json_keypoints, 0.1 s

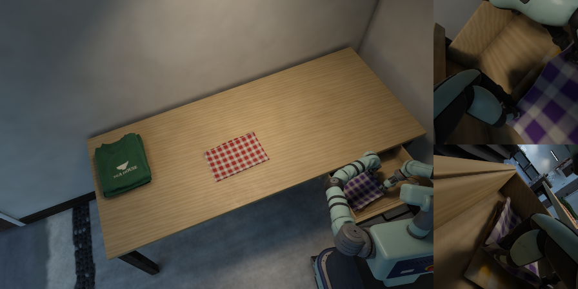R 404 -164 707, -2 12 -99, -21 97 12, 0, tips 13 29 104, 18 41 105, 5 42 105. L 517 -138 707, -5 18 -98, -26 95 19, 0, tips 14 -24 104, 17 -37 104, 4 -37 104. Base. Camera -124 698 2394, 51 0 -86, -15 -99 -9
{"right": {"points": [407.2, -178.2, 826.4, 406.5, -173.4, 706.1, 402.3, -154.0, 708.6], "thumb": [12.7, 29.2, 104.5], "index": [17.5, 40.7, 104.9], "middle": [4.7, 42.1, 105.2]}, "left": {"points": [523.7, -160.3, 824.7, 514.8, -128.9, 708.7, 520.1, -148.0, 704.9], "thumb": [14.4, -23.9, 104.1], "index": [17.5, -36.6, 103.5], "middle": [4.0, -36.6, 104.3]}, "base": [0.0, 0.0, 0.000]}

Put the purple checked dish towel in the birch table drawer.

{"right": {"points": [408.7, -184.7, 820.8, 408.0, -180.0, 700.4, 403.7, -160.6, 702.9], "thumb": [16.4, 60.6, 88.7], "index": [15.4, 21.2, 93.9], "middle": [4.0, 32.5, 99.9]}, "left": {"points": [524.7, -166.2, 818.8, 516.0, -135.0, 702.8, 521.3, -153.9, 699.1], "thumb": [16.3, -54.4, 91.0], "index": [14.2, -19.1, 93.0], "middle": [4.6, -28.3, 99.1]}, "base": [0.0, 0.2, 0.000]}
